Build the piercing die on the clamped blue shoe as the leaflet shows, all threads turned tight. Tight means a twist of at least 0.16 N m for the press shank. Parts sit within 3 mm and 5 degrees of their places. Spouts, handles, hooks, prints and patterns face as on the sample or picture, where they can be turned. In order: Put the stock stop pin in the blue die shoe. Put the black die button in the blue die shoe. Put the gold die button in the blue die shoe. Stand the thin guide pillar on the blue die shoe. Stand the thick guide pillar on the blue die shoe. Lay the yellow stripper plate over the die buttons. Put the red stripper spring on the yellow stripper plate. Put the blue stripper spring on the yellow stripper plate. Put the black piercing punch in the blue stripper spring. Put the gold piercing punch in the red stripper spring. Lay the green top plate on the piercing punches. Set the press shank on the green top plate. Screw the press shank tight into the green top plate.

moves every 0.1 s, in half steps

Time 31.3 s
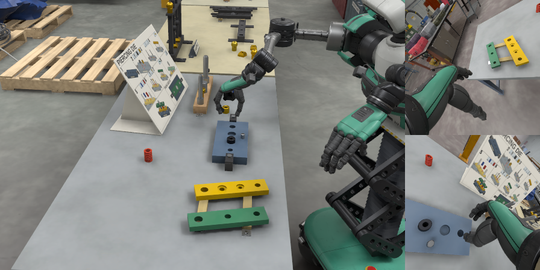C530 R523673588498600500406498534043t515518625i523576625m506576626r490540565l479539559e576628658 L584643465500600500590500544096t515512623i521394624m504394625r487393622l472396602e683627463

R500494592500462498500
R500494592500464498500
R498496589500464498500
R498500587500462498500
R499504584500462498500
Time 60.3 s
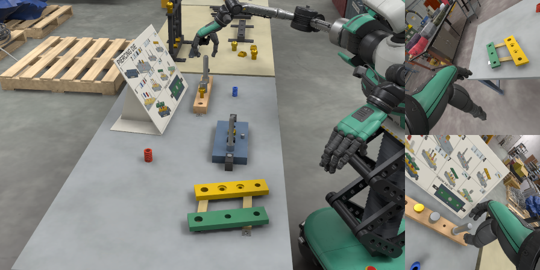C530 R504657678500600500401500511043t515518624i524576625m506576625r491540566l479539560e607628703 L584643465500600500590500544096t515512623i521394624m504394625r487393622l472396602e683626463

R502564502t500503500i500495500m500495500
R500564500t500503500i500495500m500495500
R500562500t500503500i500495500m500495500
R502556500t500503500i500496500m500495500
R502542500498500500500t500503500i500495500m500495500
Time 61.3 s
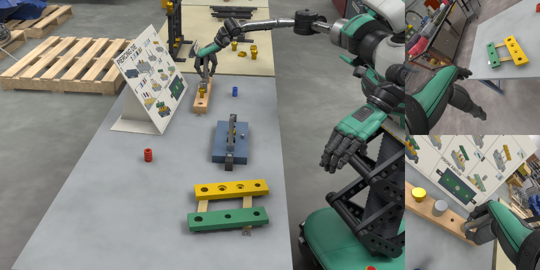C530 R504677678500600500401500511019t515527624i524561625m506561626r491540566l479539560e609632705 L584643465500600500590500544096t515512623i521394624m504394625r487393622l472396602e683626463

Rt500504500i500495500m500501500
Rt500504500i499500500
Rt500504499i499497499m500496499
Rt501513496i498493497m500492497r500500498l500501498
Rt502521492i498487495m499488495r500500497l501500497
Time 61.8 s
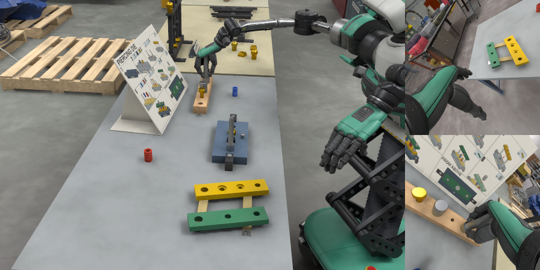C530 R504677678500600500401500511015t515530624i524559626m506560625r491540566l479539559e609632705 L584643465500600500590500544096t515512623i521394624m504394625r487393622l472396602e683626463

Rt502518494i498489496m499491496l501501497
Rt502518494i498489496m499491496r500500497l501501497
R502498502r500500497
Rl500500498
Rt501518494r499500497l500500498
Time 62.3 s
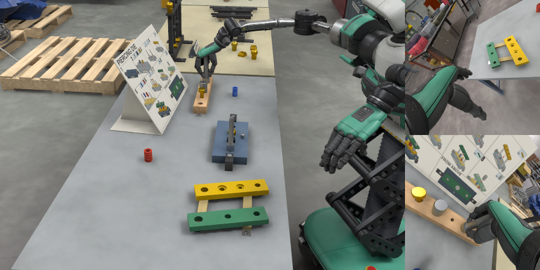C530 R505677679500600500401500511013t515531624i524558625m505559625r490540560l479540554e609632705 L584643465500600500590500544096t515512623i521394624m504394625r487393622l472396602e683626463

hold
Rr500501497l500500498
R500490500
R500472500r500501498l500501498e498490500
R506448491500498502500t502520493i498489496m500491496e504484503
R517430475500494502500t502522492i498488495m500489495r499501499
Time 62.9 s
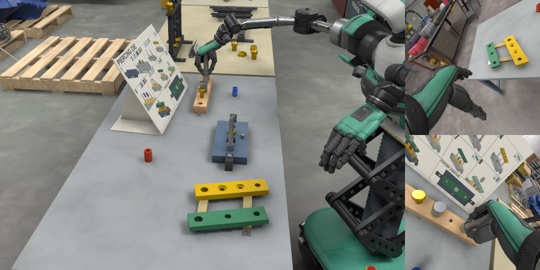C530 R505673678500600500401500511013t515531624i524558625m505559625r490541557l478541552e609630705 L583643465500600500590500544096t515512623i521394624m504394625r487393622l472396602e683627463

R531438449500488500500t503525491i497486495m500488495l500501499
R544454427500486500500t503526490r500501499
R550476414500486500500m500487494r500502499
R549484410500488500500
R548490408500488498500
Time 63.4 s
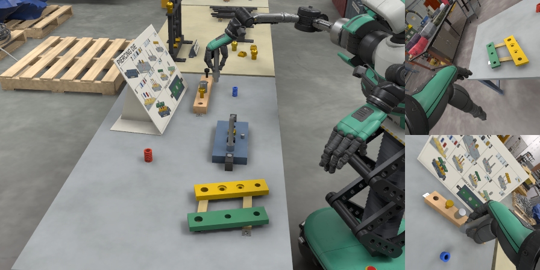C530 R515663659499600500400499500012t515531624i524558625m506559625r490543556l478542551e611629706 L584643465500600500590500544096t515512623i521394624m504394625r487393622l472396602e683627463

R544490405500486498500
R538490404500486500500
R532488403500486500500
R528488402500488500500e462492474
R523490400500488500500
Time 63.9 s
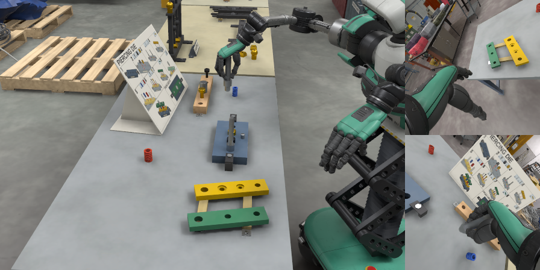C530 R525661634500600500401500487012t515531624i524558625m506559625r490543556l478542551e604628701 L584643465500600500590500544096t515512623i521394624m504394625r487393622l472396602e683627463

R519488400498486500500
R515490399498486498500
R509488398500486500500
R503488398500488500500
R499492398500488500500
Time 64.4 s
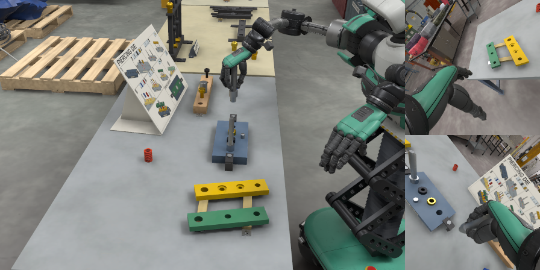C530 R527660606500600500403500475012t515531624i524558625m506559625r490543556l478542551e589627687 L584643465500600500590500544096t515512623i521394624m504394625r487393622l472396602e683627463

R496498399500486500500e453492429
R496514411500488502500e464498437
R497534434498492502500e476510456
R500546461e487516475
R499538485
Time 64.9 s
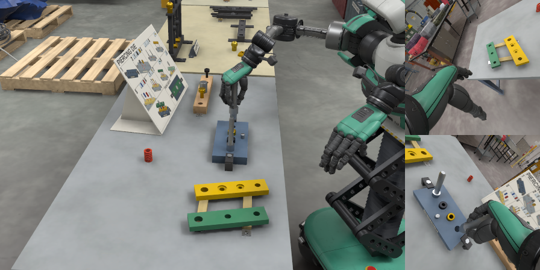C530 R526666586500600500406500467012t515531624i524558625m506559625r490543556l478542551e581629673 L584643465500600500590500544096t515512623i521394624m504394625r487393622l472396602e683627463

R500520498
R502506502
hold
hold
hold
hold
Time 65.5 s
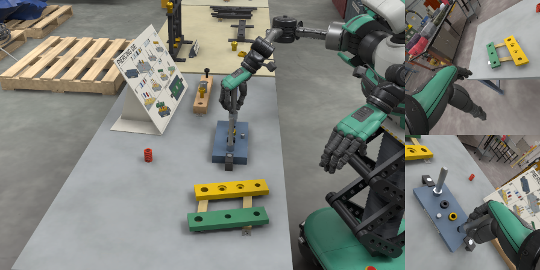C530 R526670585500600500406500467012t515531624i524558625m506559625r490543556l478542551e581630673 L584643465500600500590500544096t515512623i521394624m504394625r487393622l472396602e683627463

R500506498
R501514496502498502500
R500518498
R500514500
R502508500
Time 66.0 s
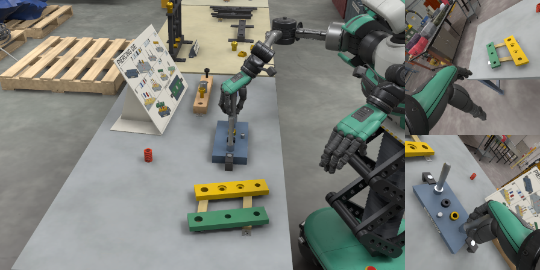C530 R526673585499600500406499466012t515531624i523557625m506559625r490543556l478542551e581631673 L584643465500600500590500544096t515512623i521394624m504394625r487393622l472396602e683627463

R502504500t504527489
hold
hold
R502514500
R502524502500502498500
R502534502
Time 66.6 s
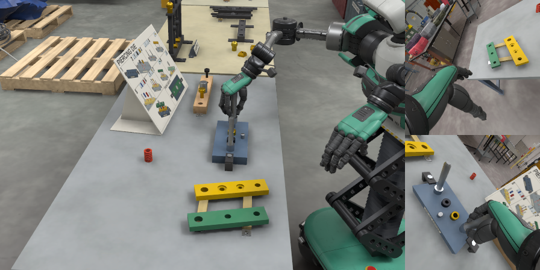C530 R526674585498600500406498467012t515531624i523557625m506559625r490543556l478542551e581632673 L584643465500600500590500544096t515512623i521394624m504394625r487393622l472396602e683627463

R502542502503500496500
R501550504
R501556504503500495500
R501556506
R501550506503500495500
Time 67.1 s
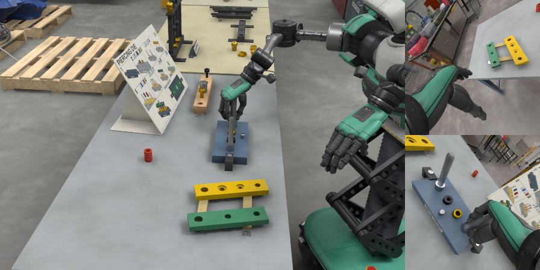C530 R526679585499600500406499467012t515531624i523557625m506559625r490543556l478542551e581634673 L584643465500600500590500544096t515512623i521394624m504394625r487393622l472396602e683627463

R503540505
hold
hold
R503544507
R503546507505500495500
R503548507
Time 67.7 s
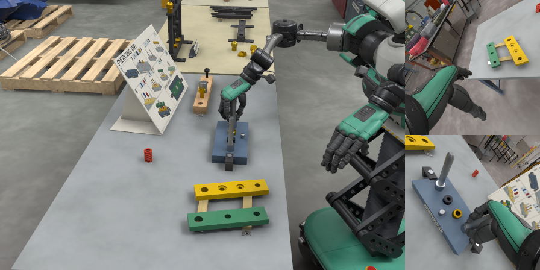C530 R526679585499600501406500467012t515531624i523557625m506559625r490543556l478542551e581634672 L585642465499600500590501544096t515512623i521394624m504394625r487393622l472396602e683627463

hold
hold
R503524505500500498500t501514496i499494498m500493498
R502504502500500500500t500501500i500500501m500499500
R502500500t500499500i500501500m500501500
Rt500499500i500501500m500502500
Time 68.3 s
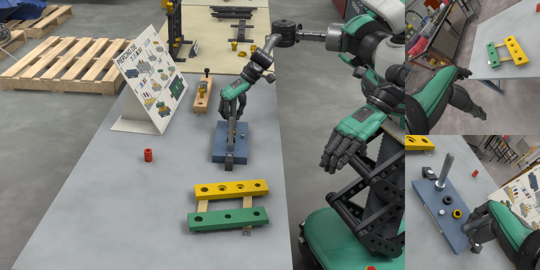C530 R526679585499600501406500467015t515529624i524558626m506559625r490543556l478542551e581633673 L583643465500600500590500544096t515512623i521394624m504394625r487393622l472396602e683627463

Rt500499499i500502499m500502499
R502500502t500498500i500502500m500503500
Rt500492500i500512500m500509500r500498504l500498503
R502496502t500494501m500509501r500499503
R502480500t500497500i500508500m500506500r500498507l501498506
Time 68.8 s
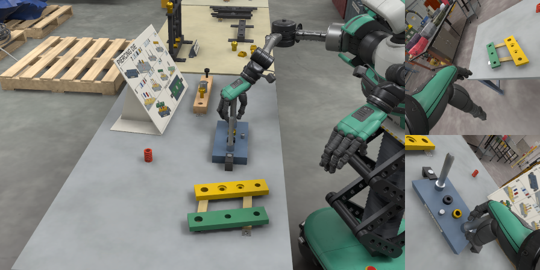C530 R526678585499600501406500467031t515523624i524568625m506568625r490542559l478540553e581633673 L584643465500600500590500544096t515512623i521394624m504394625r487393622l472396602e683627463

R500460500m500502500l500500504
R500434500r500500504l501500502
R500414500r500500502l500500502
R500400500r500500502
R501400506500502500500
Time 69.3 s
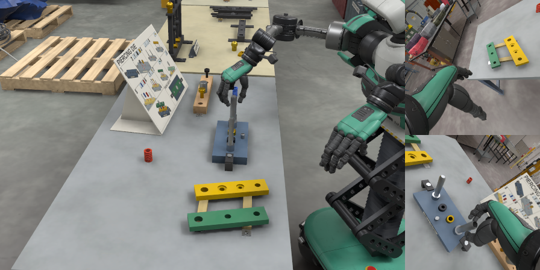C530 R526660585499600501406499467032t515523624i524570625m506570625r490541564l478540558e580627672 L584643465500600500590500544096t515512623i521394624m504394625r487393622l472396602e683627463

R502410529500506500500r500500502l501500501
R505428556500510500500l501500501
R508452581500512500500
R511476596500512500500l500499501
R512490602500512500500r500499500
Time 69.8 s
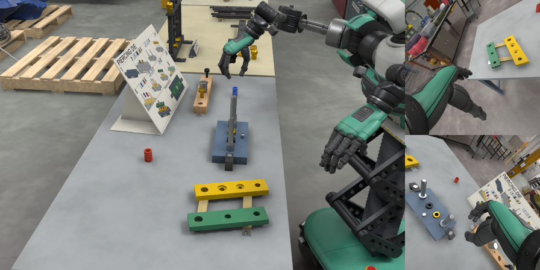C530 R528643601499600500403499475033t515523624i524570625m506570625r490541566l479539559e586622681 L584643465500600500590500544096t515512623i521394624m504394625r487393622l472396602e683627463

R510498602500510498500e551504570
R510500602500510498500e556504567
R512498602500510500500e559504561
R512498602500510500500
R510498602502510498500
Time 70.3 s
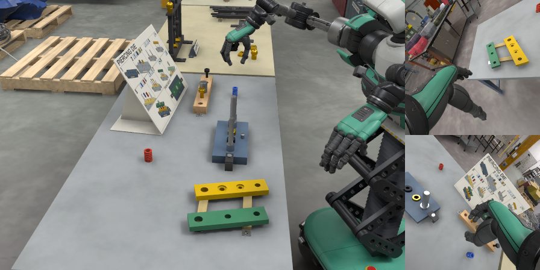C530 R531643629498600500401498484033t515523624i524570625m506570625r490540566l478539560e601623699 L584643465500600500590500544096t515512623i521394624m504394625r487393622l472396602e683627463

R510500602502510498500
R510500600500510498500
R511500594500508500500
R510498582500508500500
R507498557
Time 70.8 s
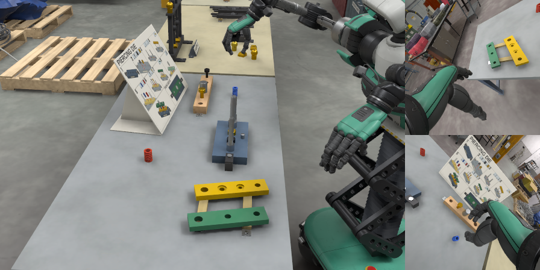C530 R534643654499600500400499493033t515523624i524570625m506570625r490540566l478539560e617626709 L584643465500600500590500544096t515512623i521394624m504394625r487393622l472396602e683627463

R503500533500504500500
R501500515
hold
hold
hold
B504503498
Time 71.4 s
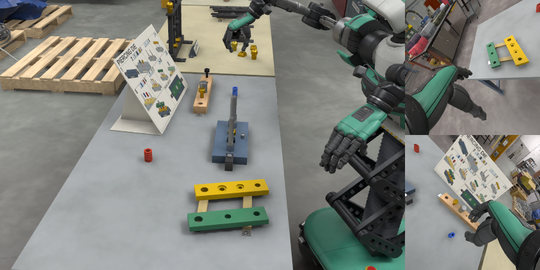C530 R534643659499600500400499494033t515523624i524570625m506570625r490540566l478539560e620626710 L584643465500600500590500544096t515512623i521394624m504394625r487393622l472396602e683627463

B511508496
B518513493
B525517491
B530521489
B535524488
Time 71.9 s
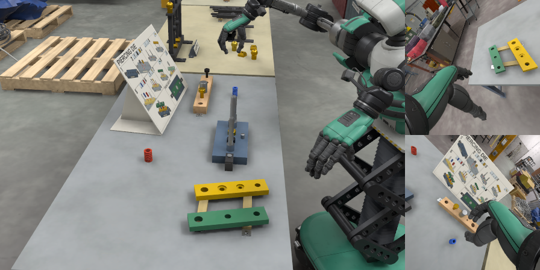C530 R528643653499600500400499497033t515523624i524570625m506570625r490540566l478539560e615626702 L572643458500600500591500542096t515512623i521394624m504394625r487393622l472396602e672627453

B537526486
B539528485
R498500500 B540528485
B539527486
B537525486
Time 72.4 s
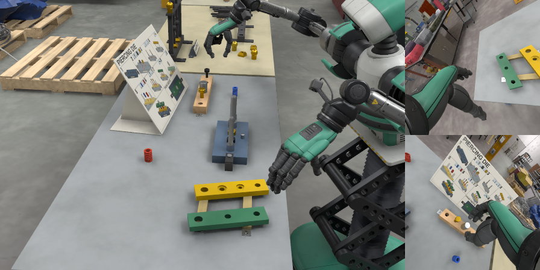C530 R516642643499600501400499502033t515523624i524570625m506570625r490540566l478539560e604626686 L551643446500600500593500537096t515512623i521394624m504394625r487393622l472396602e647627434

B533523487
B528520490
B522516492
R504498501500500500500 B515511494
R504498503 B508506497
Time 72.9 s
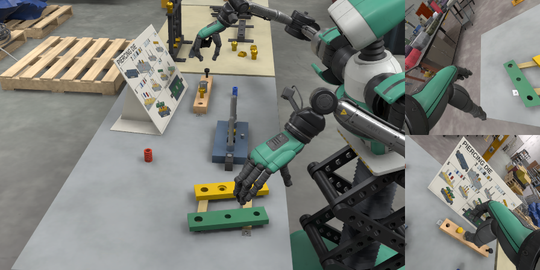C530 R505643634499600501400499506033t515523624i524570625m506570625r490540566l478539560e597626676 L532643437500600500594500533096t515512623i521394624m504394625r487393622l472396602e631627423

hold
hold
hold
hold
hold
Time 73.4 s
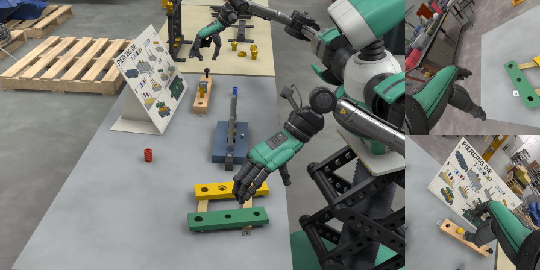C530 R505642635499600501400499506033t515523624i524570625m506570625r490540566l478539560e596626676 L532643437500600500594500533096t515512623i521394624m504394625r487393622l472396602e630627422

hold
hold
hold
hold
Li501500500r500508501l500502501
Li502500500m501500500r500538496l502520507
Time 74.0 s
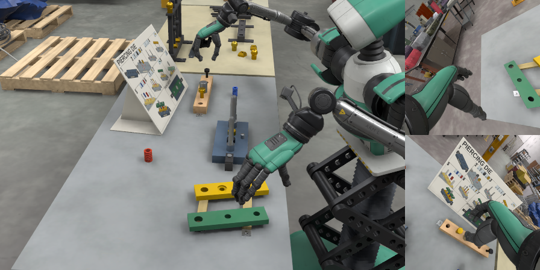C530 R505643634499600501400499506033t515523624i524570625m506570625r490540566l478539560e596626676 L531643437500600500594500533096t515512623i522394624m504394625r488398622l472397603e630627422

Li502500500m502500500r502563471l505552498
Lr502554450l507562471
Lr502527451l505542452
Li501500500r501505472
Ll500500484
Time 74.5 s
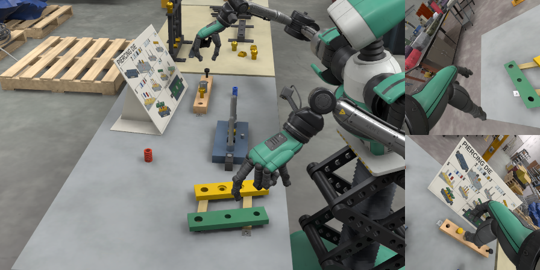C530 R505643634499600501400499506033t515523624i524570625m506570625r490540566l478539560e596626676 L531643437500600500594500533096t515512623i524395624m506394625r490460568l478462563e630627422

Ll501500498
L499502506500496500500t500495501i500509501m500506500r500500499l501499497
L497508516500490500500t500489501i500514501m500511500
L496516530500482500500t500489501i500514500m500512500
L493522542500472500500t500489500i500504500m500511500
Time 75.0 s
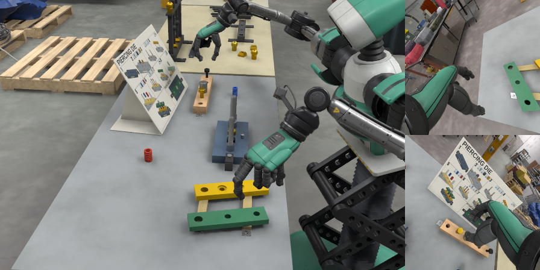C530 R505642634499600501400499506033t515523624i524570625m506570625r490540566l478539560e596626676 L531645441500600500591500542079t515501624i524409625m506405625r490460566l479461560e628627422

L490526549500466500500t500495500i500503500m500505500
L489530555500464500500t500498500m501500500
L490532557500464500500t500493501i500506500m500503500r500500499l500500499
L490530557500464500500t500498500i500501500m500502500r500499500l500501500
L491528555500464500500t500494500i500502500m500503500r500500499
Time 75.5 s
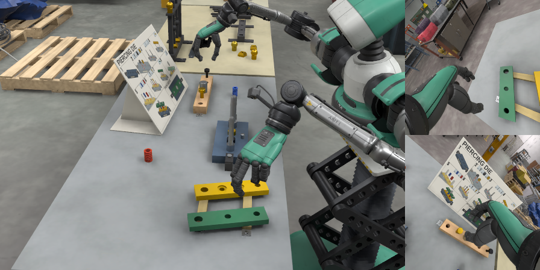C530 R505643634499600501400499506033t515523624i524570625m506570625r490540566l478539560e596626676 L528653456500600500572500570068t515494625i524413625m506410625r490460566l479461559e614629424

L489530555500462500500t500502500i500498500r500500501l500500501
L488532557500462500500
L488530557500464500500e428502530
L490530557502464498500e434488533
L490528557502464500500r500500499e440466535
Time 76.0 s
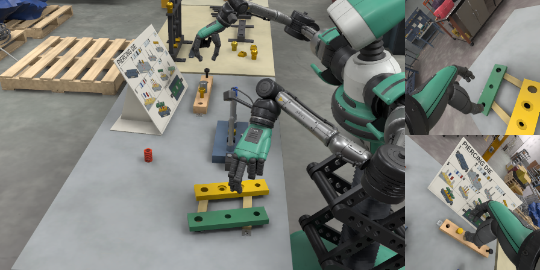C530 R505642634499600501400499506033t515523624i524570625m506570625r490540566l478539560e596626676 L525662471500600500544500590070t515496625i524411625m506411625r490460567l479461560e595630432

L490530557500464500500e441450541
L491530555500464500500e441450547
L489528553500462500500e445458550
L489530553500462500500e446468554
L491532553500464500500e449474557
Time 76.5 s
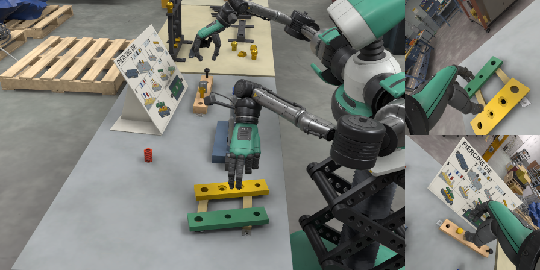C530 R505643634499600501400499506033t515523624i524570625m506570625r490540566l478539560e596626676 L522670485500600499511501599070t515496625i524411625m506411625r490460566l479461560e580618444

L491534553502464500500e453480558
L492534547502466500500e460480557
L493540544500472498500e464488554
L494536531500482500500e475490542
L496534518e487494524
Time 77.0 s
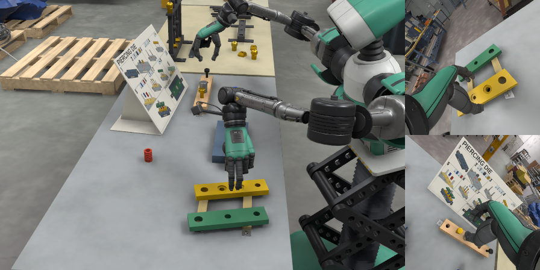C530 R505643635499600501400499506033t515523624i524570625m506570625r490540566l478539560e596626676 L520680496500600499486501599070t515496625i524411625m506411625r490460566l479461560e569614459

L501522504e496490511
L502510500
hold
hold
hold
hold
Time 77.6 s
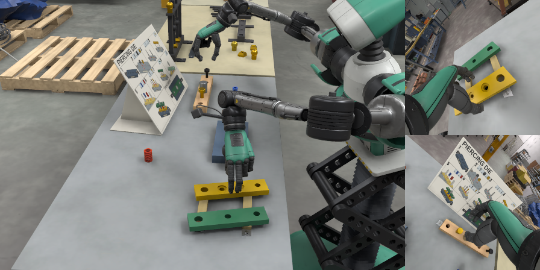C530 R505643635499600501400499506033t515523624i524570625m506570625r490540566l478539560e596626676 L520682496500600500487500599070t515496625i524411625m506411625r490460566l479461560e569613460

L502516498500498500500t500497500i500505500m500505500e499496504
L504532499e496496509
L504532501i500505500m500505500e496498507
L502524500t500497500i500505500m500505500e497504504
L500514500i500505500m500505500
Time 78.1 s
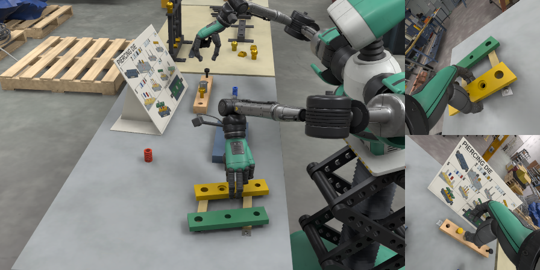C530 R505642635499600501400499506033t515523624i524570625m506570625r490540566l478539560e596626676 L521688496500600500486500599059t515493625i524418625m506418625r490460566l479461560e568613462

Lt500497500i500505500m500505500
Lt500497500i500505500m500505500
Lt500497500i500505500m500502500
Lt500496500i500499500m500499500
Lt500496500i500498500m500499500
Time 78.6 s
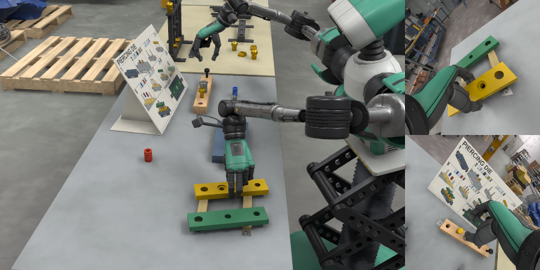C530 R505643634499600501400499506033t515523624i524570625m506570625r490540566l478539560e596626676 L521689496500600500486500599052t515488625i524422626m506421626r490460566l479461560e568613462

Lt500496500
Lt500495500
Lt500493499i500504500m500504499l500500499
Lt501480496i499511498m500511497r500499498l500500497
Lt502468491i498517497m499517495r500500497l501500497
Lt503465490i498517496m499517495r500500497
Lt503464490i498519497m499519495r500500497l501499497
Lr500500497
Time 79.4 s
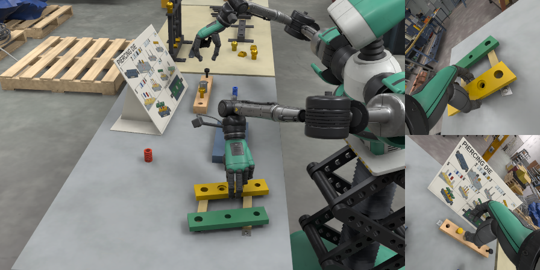C530 R505643635499600501400499506033t515523624i524570625m506570625r490540566l478539560e596626676 L520689496500600500486500599046t515484624i523423625m506423625r490460562l479460556e568613462

Li499519496r500500497
Lt503464489r500500497l500500498
hold
L500490500500502500500r500499497l500500498
L500476500500506500500
L500456500500514500500
